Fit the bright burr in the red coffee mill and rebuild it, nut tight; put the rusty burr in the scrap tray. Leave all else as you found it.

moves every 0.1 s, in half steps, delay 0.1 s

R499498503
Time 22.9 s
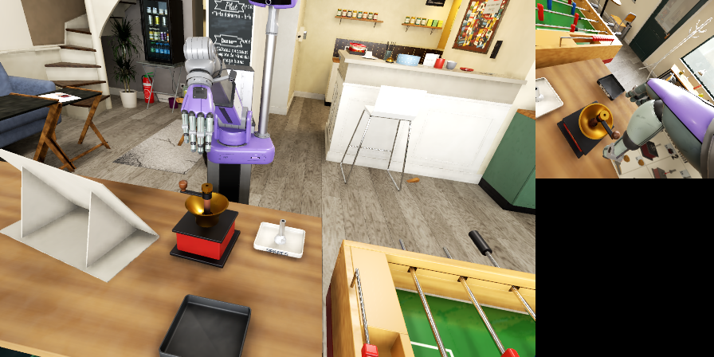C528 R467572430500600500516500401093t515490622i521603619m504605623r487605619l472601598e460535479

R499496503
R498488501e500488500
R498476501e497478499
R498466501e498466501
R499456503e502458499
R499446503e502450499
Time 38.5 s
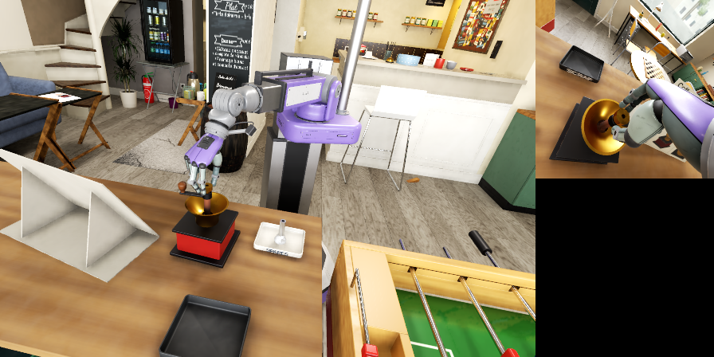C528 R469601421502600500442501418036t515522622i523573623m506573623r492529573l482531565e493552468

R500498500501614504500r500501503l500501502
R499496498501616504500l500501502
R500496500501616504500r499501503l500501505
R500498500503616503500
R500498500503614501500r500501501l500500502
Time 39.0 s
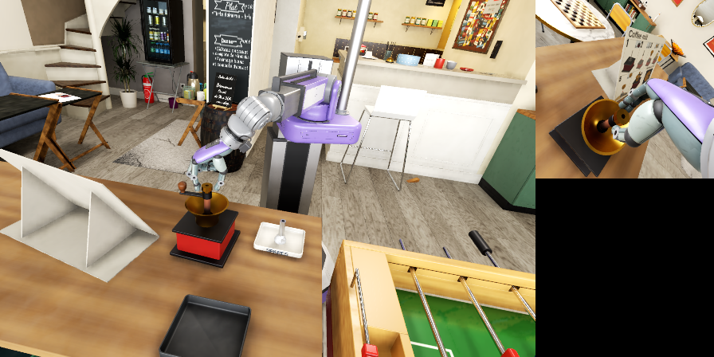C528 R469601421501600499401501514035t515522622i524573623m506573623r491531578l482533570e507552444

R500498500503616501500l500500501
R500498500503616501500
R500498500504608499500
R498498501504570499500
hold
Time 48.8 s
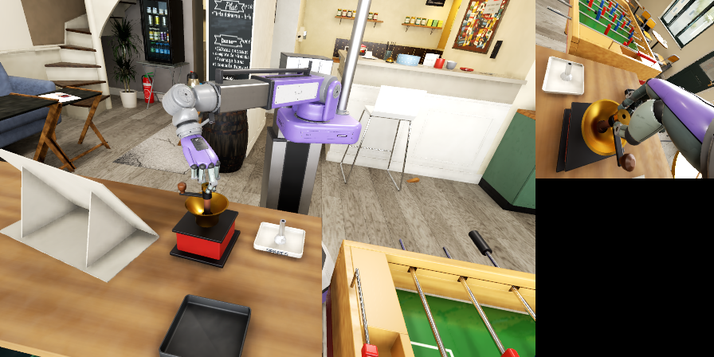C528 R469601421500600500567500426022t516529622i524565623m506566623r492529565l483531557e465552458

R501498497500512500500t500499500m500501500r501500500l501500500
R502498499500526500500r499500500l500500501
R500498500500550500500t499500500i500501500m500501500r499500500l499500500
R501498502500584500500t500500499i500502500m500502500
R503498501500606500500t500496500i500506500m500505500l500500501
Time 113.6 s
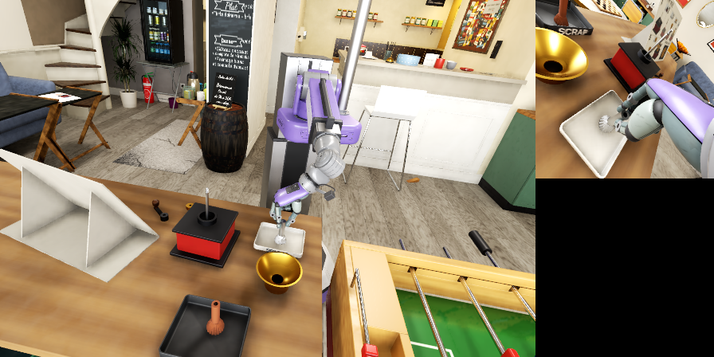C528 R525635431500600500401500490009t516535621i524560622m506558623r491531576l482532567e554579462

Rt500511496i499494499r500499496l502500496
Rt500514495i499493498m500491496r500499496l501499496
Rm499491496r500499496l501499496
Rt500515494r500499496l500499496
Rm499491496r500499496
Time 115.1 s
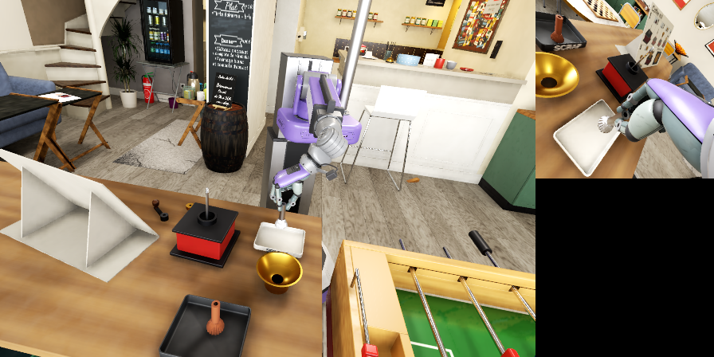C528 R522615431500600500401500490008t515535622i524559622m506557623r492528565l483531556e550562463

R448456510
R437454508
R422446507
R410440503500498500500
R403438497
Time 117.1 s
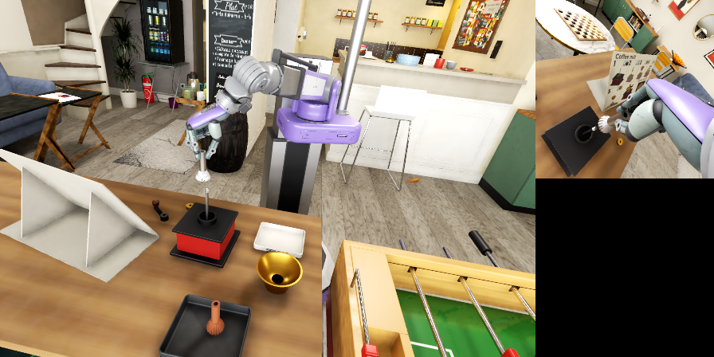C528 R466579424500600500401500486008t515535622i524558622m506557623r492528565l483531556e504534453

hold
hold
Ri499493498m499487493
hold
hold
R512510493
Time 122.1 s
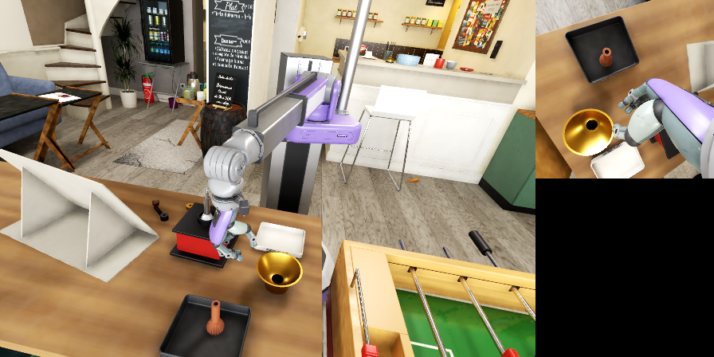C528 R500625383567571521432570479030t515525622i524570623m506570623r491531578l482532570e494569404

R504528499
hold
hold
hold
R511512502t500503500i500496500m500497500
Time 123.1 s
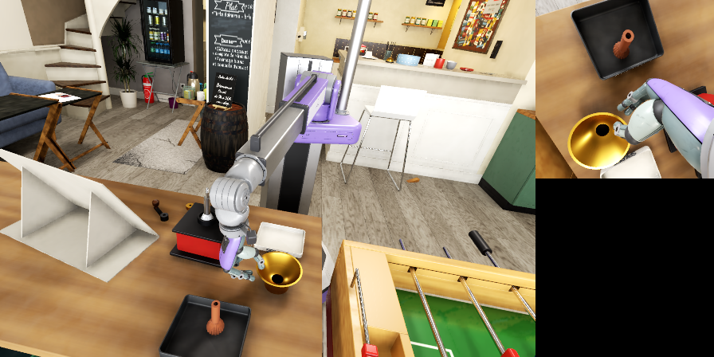C528 R507638383568570522434572478018t516530622i524563623m506564623r491531578l482532570e500581405

R513516506t500504500m500496500
Rt500504500m500496500
Rt500504500m500496500
Rt500504500m500496500
Rt500504500m500496500
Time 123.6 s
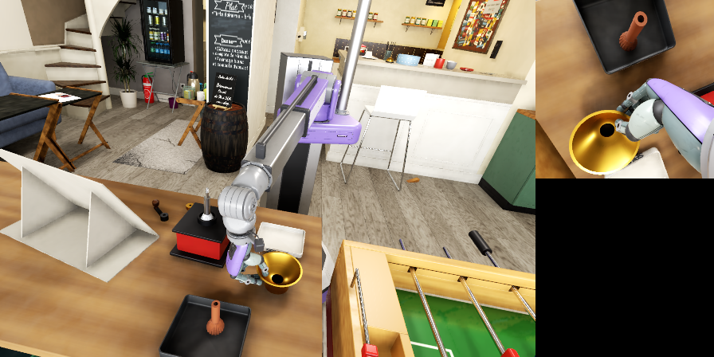C528 R509641383568570522434572478008t515536622i524560622m506559623r491531578l482532570e501583405

Rt500504500m500496500
Rt500499500m500496500
Rt501508497i499500500m500496498r500500499
Rt503524488i498492498m499489494r500499496l501499498
Rt506537477i497484495m499482489l502499496
Rt507538475i497483494m498479487r500499496
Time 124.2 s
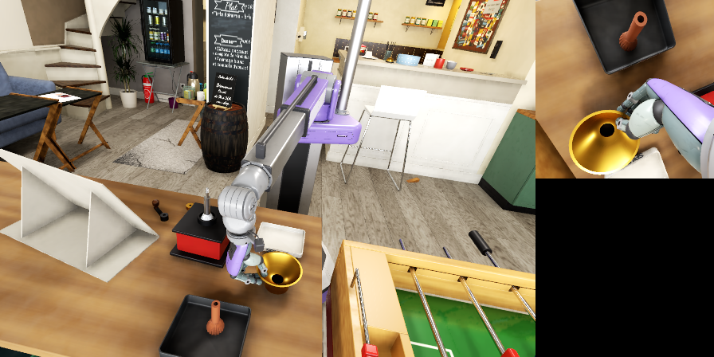C528 R509641383568570522434572478002t515540621i523558622m506555623r491531577l482532569e501582405

Rt506534477i497483493m499478486r500499496l502500496
Rt506534478i497482493m499477486r500499496l501499496
Rr500499496l501499496
Rt505534477r500499496l501499496
Ri502481492r500499496l501500497
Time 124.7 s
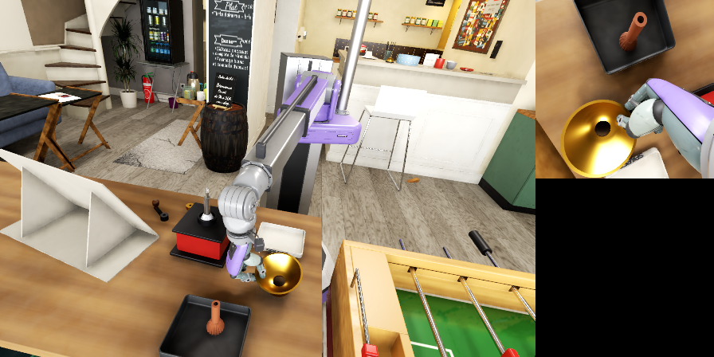C528 R509641383568570522434572478000t516544620i517556621m506553622r492530572l483531562e501582405

Rr500499496l500500497
Rr500499496
Rt501534477i495483493r500500496l500501498
Ri494485494m499481487r500500496
Rt500534477i496483493
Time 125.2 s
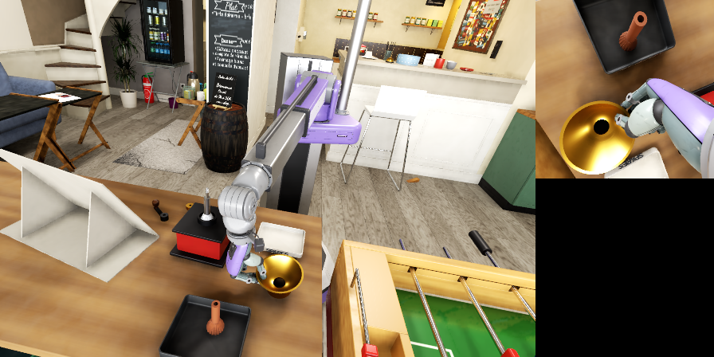C528 R509641383568570522434572478000t519543620i524556621m506552622r492528567l483531558e501582405

R501492502t499532479i500480492r500500497
R501482502t496526485i498484494m499485491
R499458503t494521489i499486495m500487493
R497430503i500485495m499488493
R492404507t494524486i499484494
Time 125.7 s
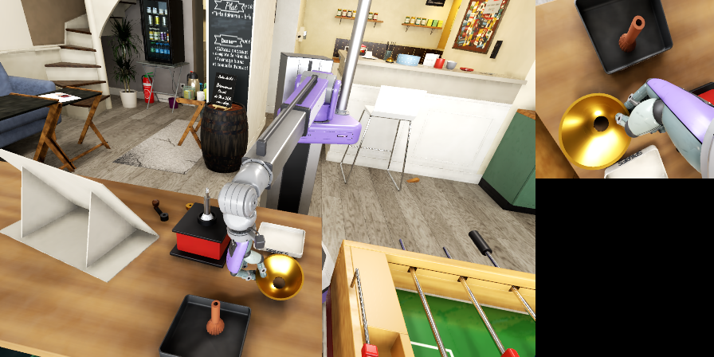C528 R509636383568570522433571478000t520543621i522558622m505550621r492528564l483531556e501576406

R486390509501502497500t493526485i499487495m500490494
R476386515t493529483i499486495m498489494
R465390521t494532480i498483493m498487492
R453396528501500497500t495535477i497482493m498485491
R442404534501502496500
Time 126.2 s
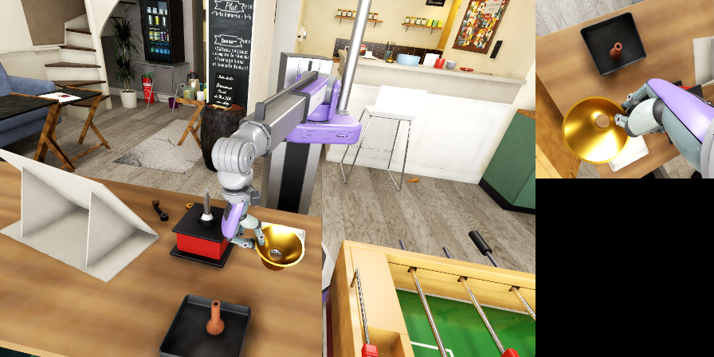C528 R503610387569570521433572480000t520543621i524557622m506550621r492528564l483531556e495553409

R430418541501504496500
R422430548501504496500t495536476i493487495m498484490
R412444551502504495500
R409456553
R404468557501502496500t494535476i496481492m498485490
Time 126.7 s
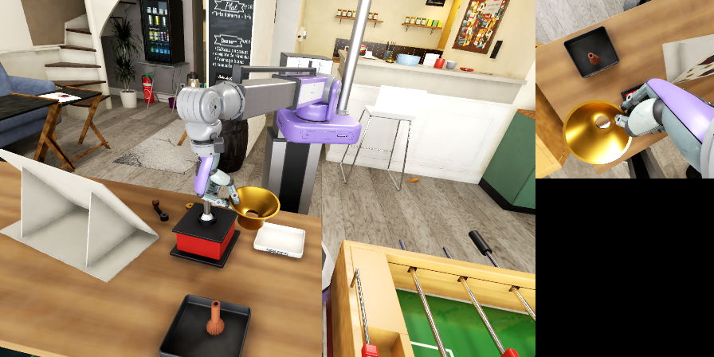C528 R484592397571567519435574482000t520543621i523558622m506550621r492528564l483531556e476539419

R402478557501504496500t493533477i497479491
R404484557
R409490553501504497500i495483493m498485491
R425492545501504497500
R444494533
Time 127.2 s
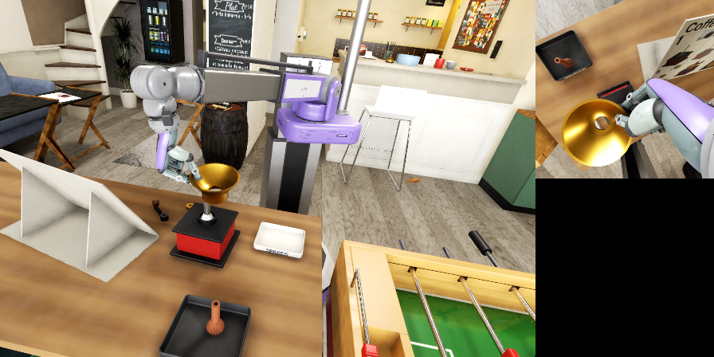C528 R460588410574565517437576485000t519542621i526556621m506551621r492528564l483531556e453537430

R469494520t494535476i493486494
hold
hold
R503498501t494534477i497481492
R501498502499500498500t493533478i498478491
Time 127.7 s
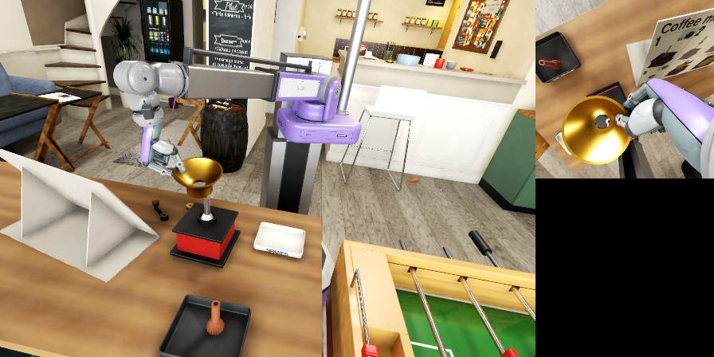C528 R454587414574565517437576485000t519544621i521558622m506550621r492528564l483531556e450536432

hold
Rt494535477i494485494
hold
Ri496484493
R503496501i498481492
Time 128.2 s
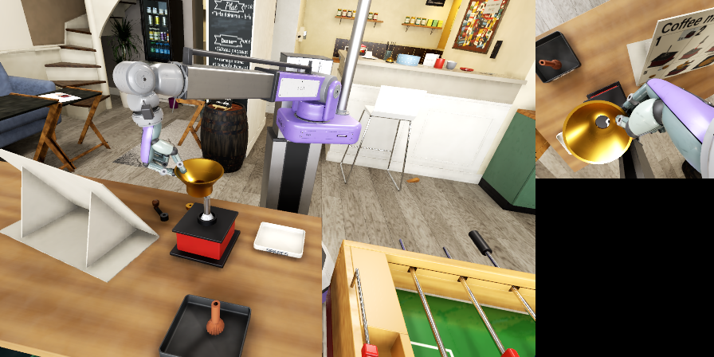C528 R454588414575564517437576485000t518543621i521557621m506551622r492528564l483531556e449537432

Ri500479491
R503494501t493532478i501476490
Ri499477490m499486491
Ri498479491
Rt494534477i497483493
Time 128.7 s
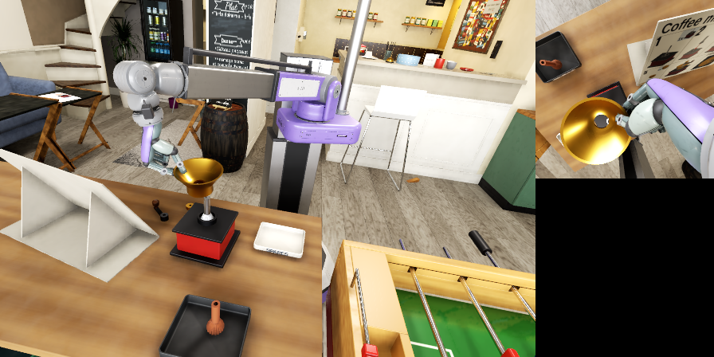C528 R454587413575564517437576485000t518543621i523556621m506551622r492528564l483531556e450536432

R501498504m499484490
R505500513
R509500524
R512500534497500499500
R512502538495500498500
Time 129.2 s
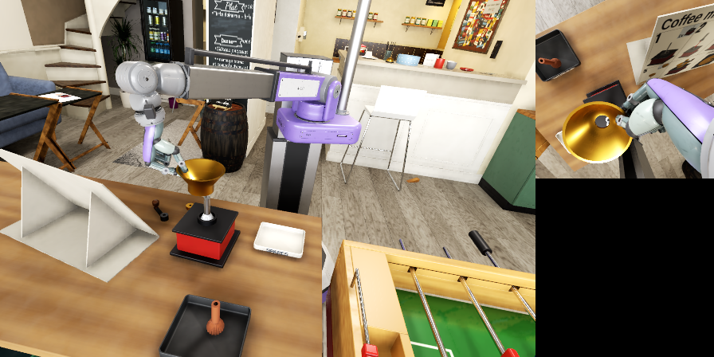C528 R455588416575564517437576485000t517542621i523555621m506552622r492528564l483531556e451537436

R511502534
R510500526497500499500
R506498515
hold
hold
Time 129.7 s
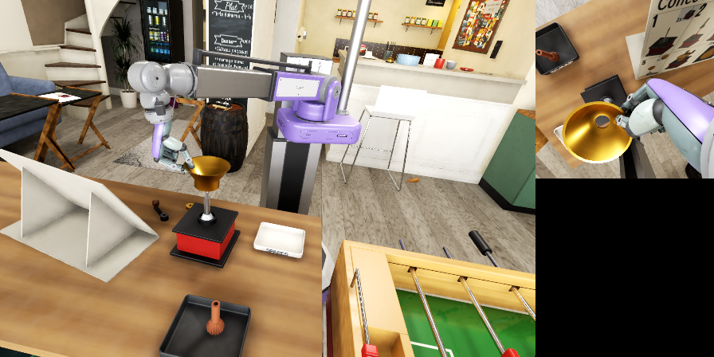C528 R457589423575565515438576483000t517542621i523555621m506552622r492528564l483531556e453538442

Rm498485491
hold
R502506499501500497500
R502524499502500495500
R502544499
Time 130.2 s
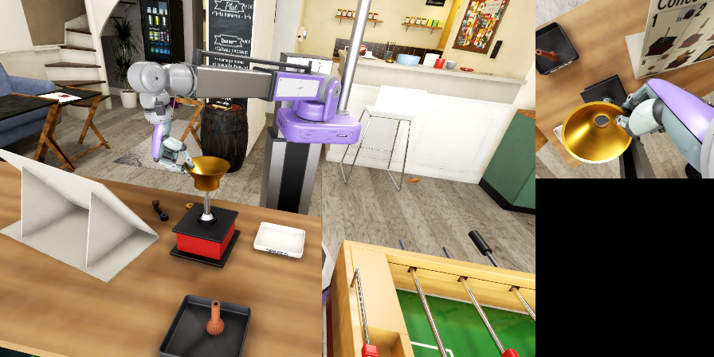C528 R457589423575564515438577484000t517542621i523555621m507552622r492528564l483531556e452538442

R500560500501500497500m497485492
R501568502
R501568502
R501566502
R501562502
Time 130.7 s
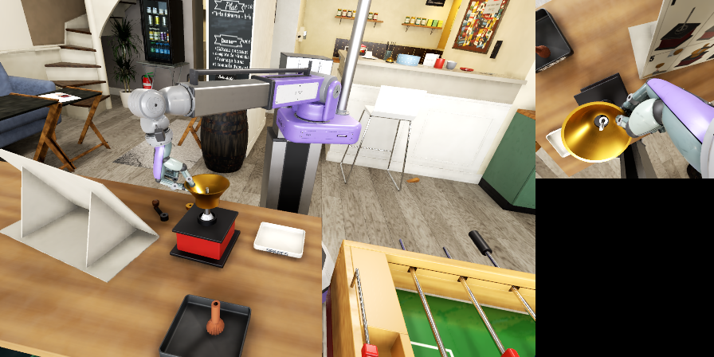C528 R457606422577562516440578485000t517542621i523555621m508552622r492528564l483531556e451555441

R501552502
R501538502
R501524502
R503522501i497485494m497487492
R506522500
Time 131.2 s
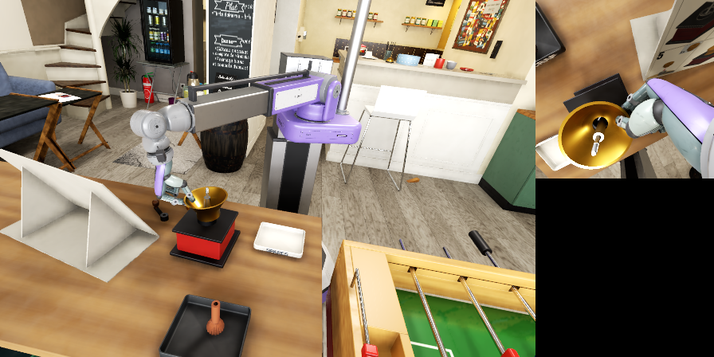C528 R456616423577562516440578484000t516541622i523553621m507550621r492528564l483531556e451562441

Rt497537476i498488495m498489494
Ri498486494m497486492
Rt498534478m498483490
Rt500533480i499484493m499480488
R505500502t500533480i501480491m499480488
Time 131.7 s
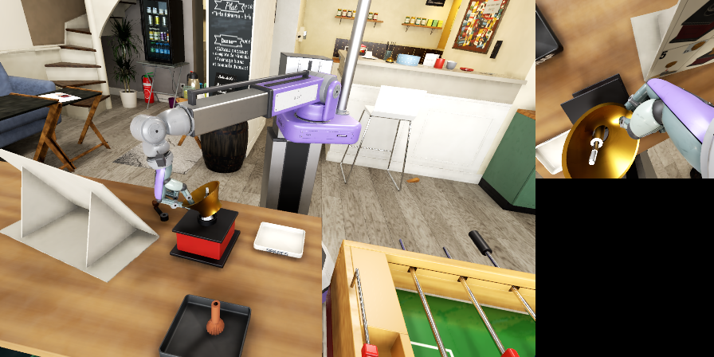C528 R456618422577562516440578485000t510543620i518554621m505554623r492528564l483531556e451564441

R505494502
R505486502t501533480i500483493
R505480502i498487495
R503476503
R503478501t503533479i498489495m498479486
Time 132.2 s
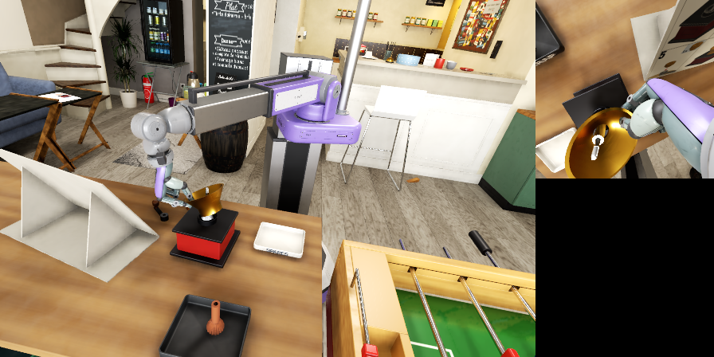C528 R457616422577562516440578485000t510543620i523551620m506554623r492528564l483531556e451561441

R503480501t504534479i497492497
hold
R501492502t506534479
Ri498490496
hold
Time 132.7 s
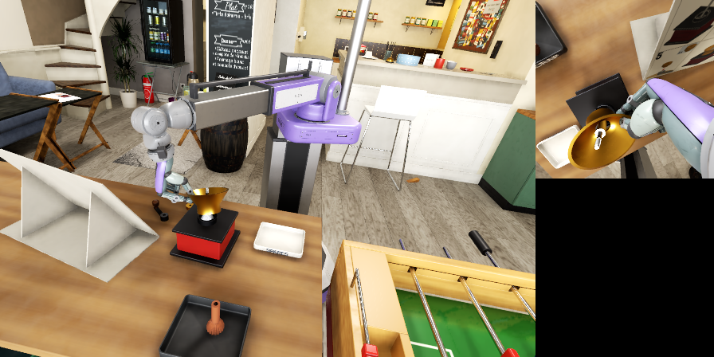C528 R457613422576563516439578484000t509542621i522551620m506555623r492528564l483531556e452559441

hold
R500496500505502502500t507535478m498478487
R502496499508504505500
R502498499511506507500
R502498499511506507500t508535478m498478486
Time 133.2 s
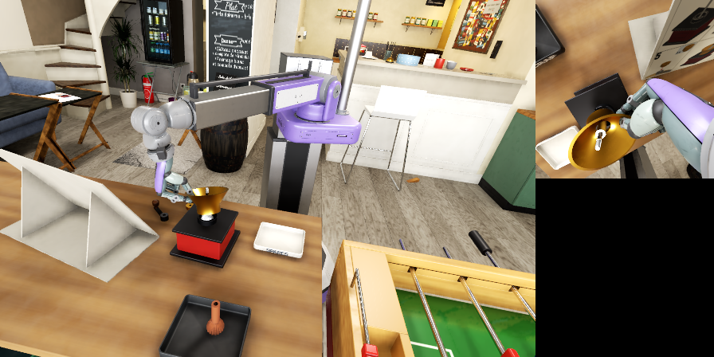C528 R457613422575564517437577489000t509542621i522551620m506555623r492528564l483531556e453559439

R501498497512506504500
R501498497512506504500t509535478
R501498497512506504500
R502498499512506504500
R502498499514506503500t510535477m498478486
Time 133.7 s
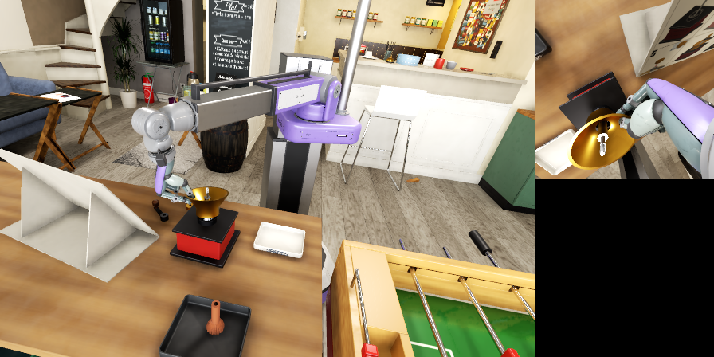C528 R457613421573565519434575499000t510542621i522551620m506554622r492528564l483531556e454559435

R502498499514506503500
R502498499514506503500
R501498497513506502500
R501498497513506502500t511536477
R501498497513506502500
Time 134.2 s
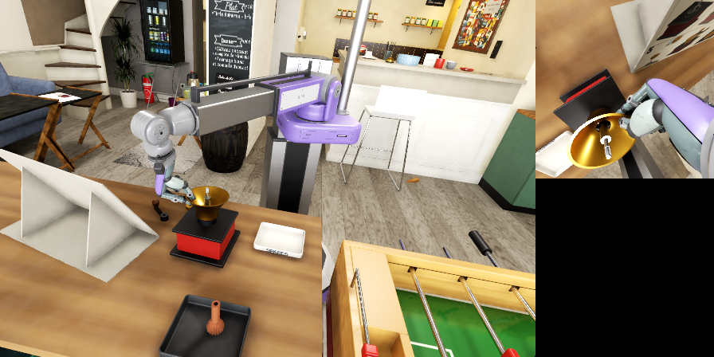C528 R457614421572565524431572513000t510542621i523551620m506554622r492528564l483531556e455559428

R502498499515506499500
R500500500513506500500
R500498500508504499500t512536476i498489495
hold
hold
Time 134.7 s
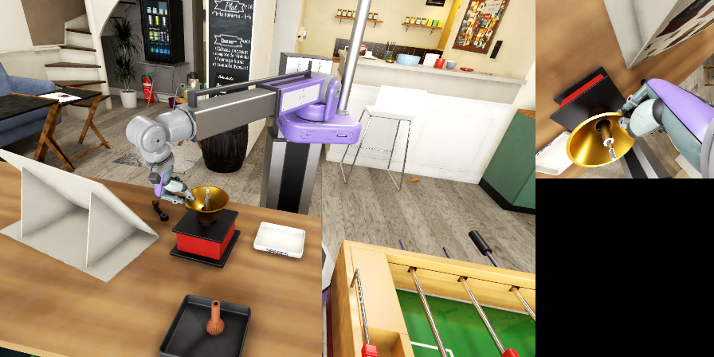C528 R457614420573563526432569523000t512542621i524552620m506554622r492528564l483531556e455561424

Rt511536476i496489496
hold
R499498504497500499500
R500500506492500496500t511536476i496487494m498479487
R500502511487500494500
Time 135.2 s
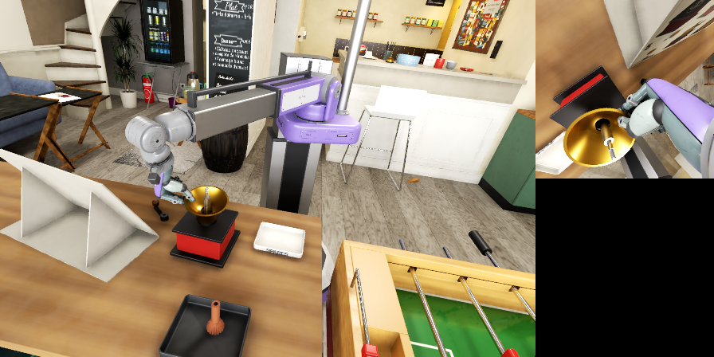C528 R457614421573563526432570522000t513542621i523553621m506553622r492528564l483531556e454561426

R500502511485500493500i498485493
R501500508490500495500i500482492m498481488
R499500504495500498500t506535476m498484490
Ri495483493m499487492
hold
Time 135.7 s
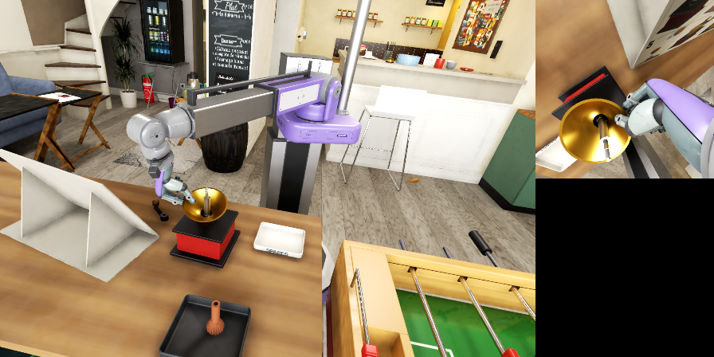C528 R457615422576562521435574516000t519542621i524556621m506548620r492528564l483531556e453561430

hold
R501496502i493485494
R501498504496500499500
R502498506492500501500t502535476i494483493m499488492
R500500506490500502500t502534477i497479491
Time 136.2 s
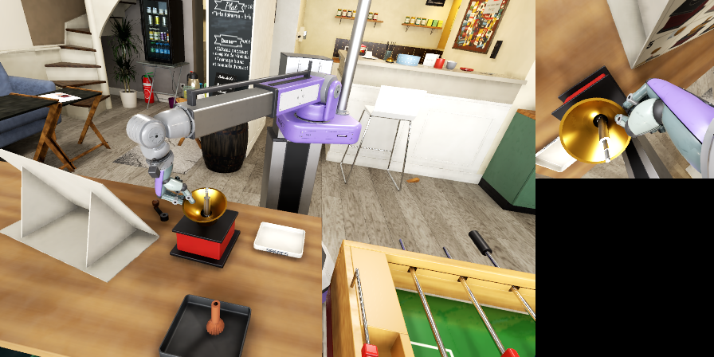C528 R457615422576562520435575515000t519543621i522557622m505548620r492528564l483531556e453561432

R500500506490500502500
R500500506490500502500i496480492m499490494
R503498508489500500500
R503498508487500500500
R501500508489502500500t501534477i499478490
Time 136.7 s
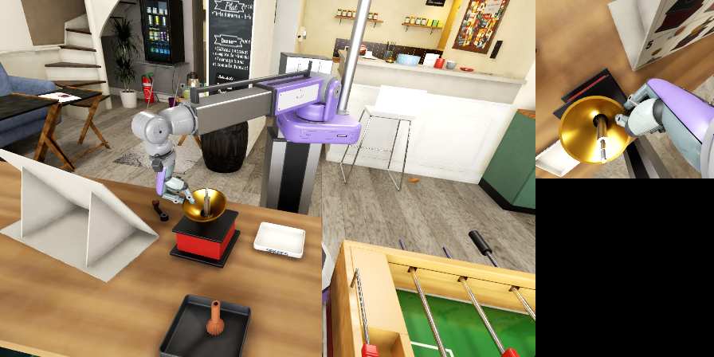C528 R457616423575564514434575508000t519543621i519556621m505547620r492528564l483531556e454561438

R500500506489502500500
R500500506490500502500
R500500506490500502500t499534477i497480491
R503500508489500500500
R501500508489500498500
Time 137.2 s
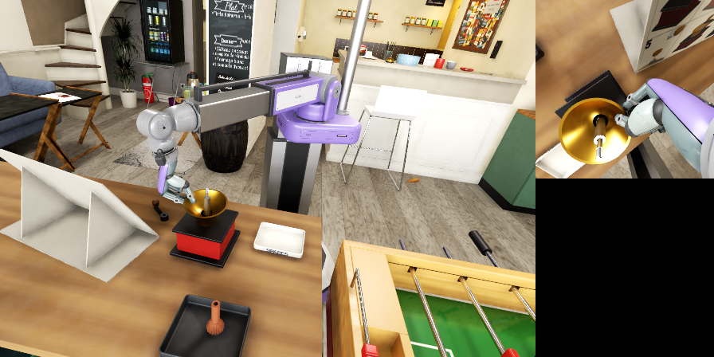C528 R457616425575566508434575502000t519543621i523556621m505548620r492528564l483531556e455561443

R501500508489500498500
R500502506491500499500
R501504504493500498500t498534477i497479491m500491495
R501506504
R501506502
